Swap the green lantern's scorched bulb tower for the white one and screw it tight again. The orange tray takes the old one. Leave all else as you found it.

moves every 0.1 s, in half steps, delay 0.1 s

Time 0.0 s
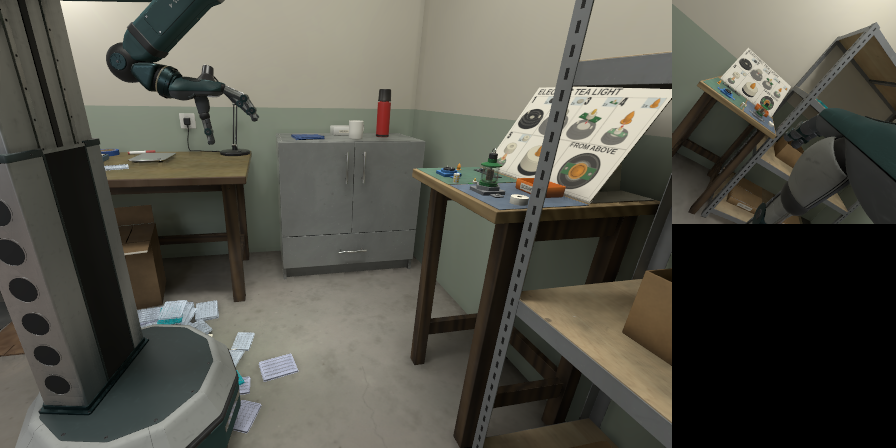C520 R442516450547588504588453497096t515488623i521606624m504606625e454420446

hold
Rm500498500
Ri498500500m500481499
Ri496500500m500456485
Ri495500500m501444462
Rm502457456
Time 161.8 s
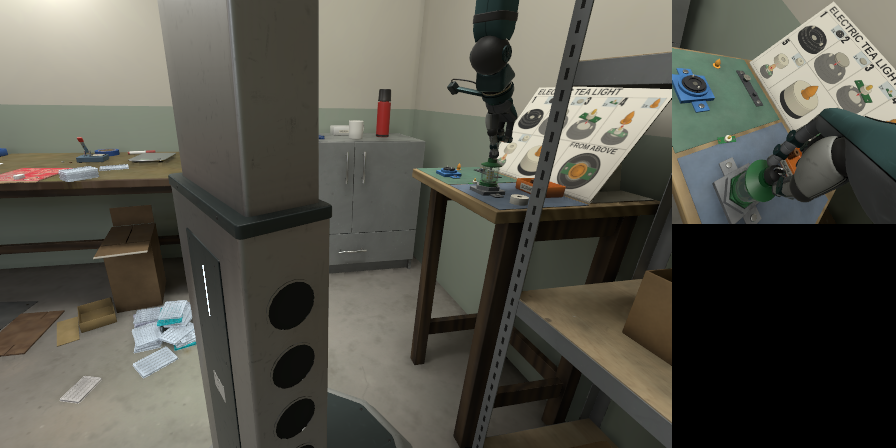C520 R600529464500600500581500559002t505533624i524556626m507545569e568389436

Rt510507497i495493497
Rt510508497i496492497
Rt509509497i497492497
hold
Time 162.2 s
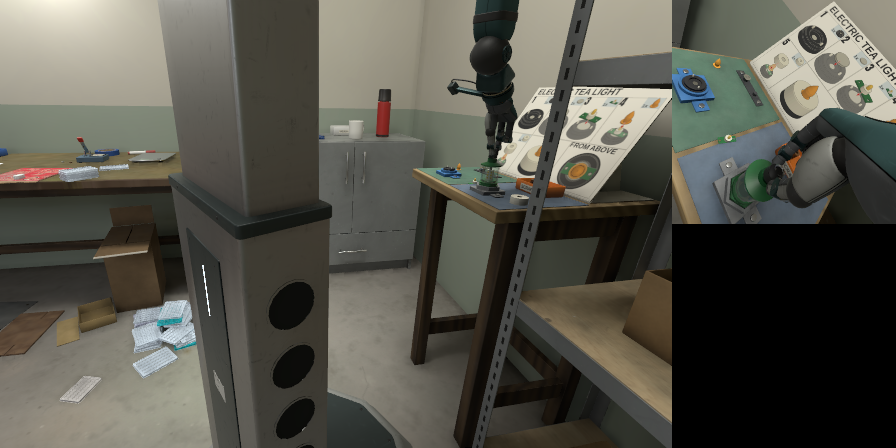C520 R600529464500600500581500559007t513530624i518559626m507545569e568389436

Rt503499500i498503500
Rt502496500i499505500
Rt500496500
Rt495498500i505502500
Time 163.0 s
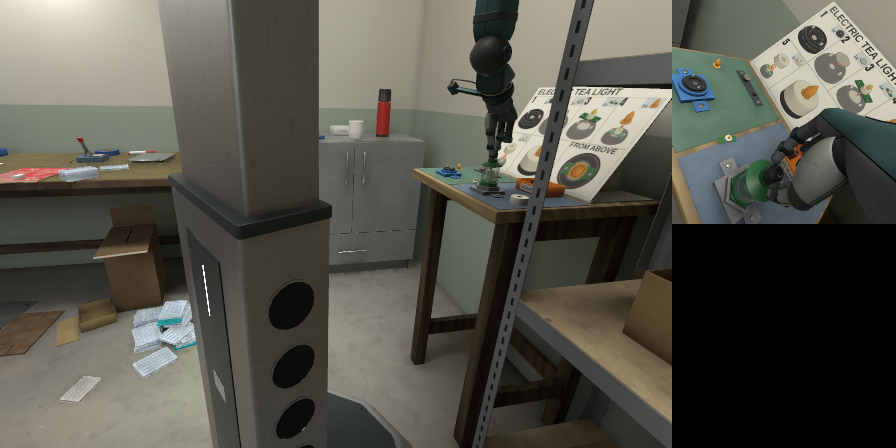C520 R600529464500600500581500559009t504529624i527561626m507545569e568389436

Rt504510499i497491498
Rt508510499i494490497
Rt508506500i495493498
Ri496494498
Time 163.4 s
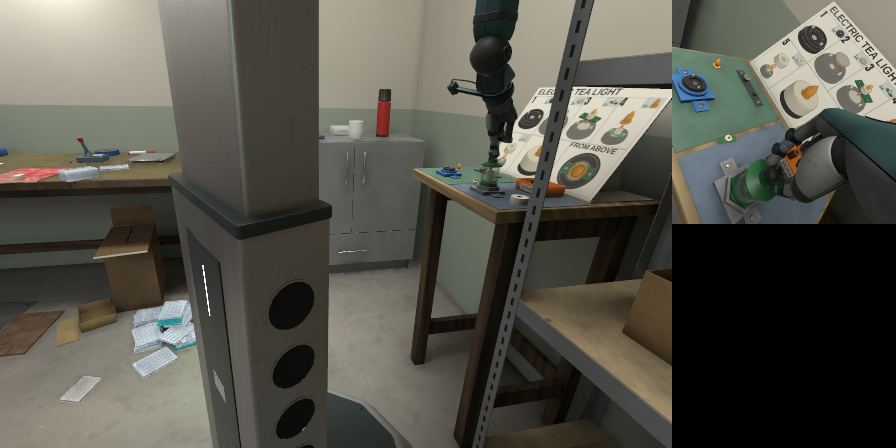C520 R600529464500600500581500559000t504535624i527555625m507545569e568389436

Rt509505499i496495498
Rt509505498i495495497
Rt510505498i495494497
Rt510506498i495494497
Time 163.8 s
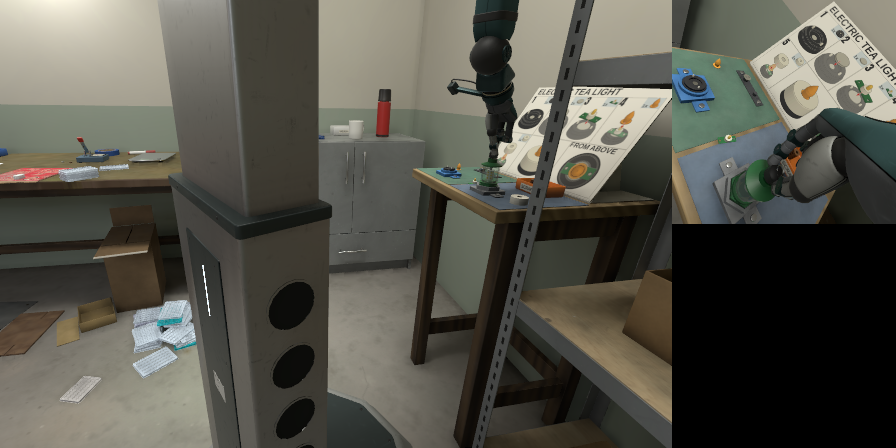C520 R600529464500600500581500559003t507533624i523557626m507545569e568389436

Rt510508497i495493497
Rt509509497
Rt508510497
Rt503500500i498501500
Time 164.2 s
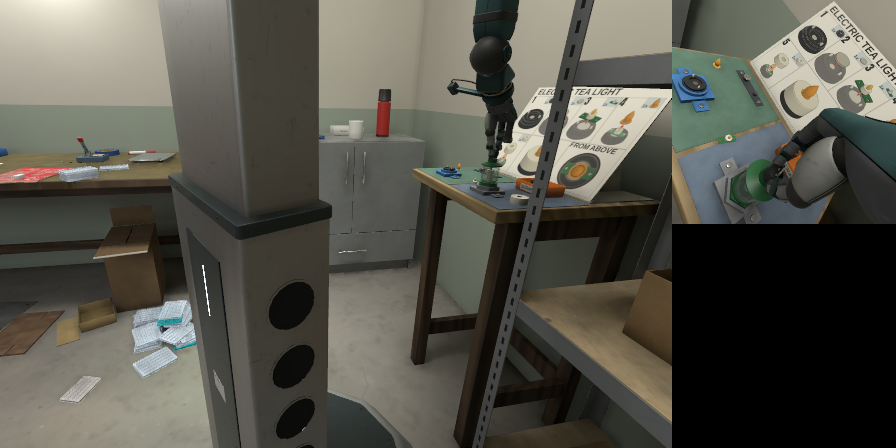C520 R600529464500600500581500559007t515530624i517560626m507545569e568389436

Rt502496500i498504500
Rt501495500i499504500
Rt497497500i502503500
Rt491500500i508500500
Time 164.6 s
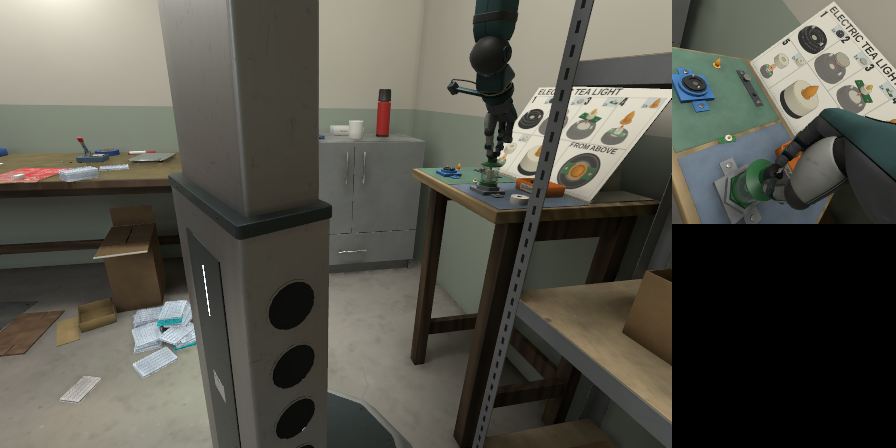C520 R600529464500600500581500559013t516526624i515563626m507545569e568389436

Rt486504500i512496500
Rt487507500i512494500
Rt494508500i506493500
Rt502509499i500492498
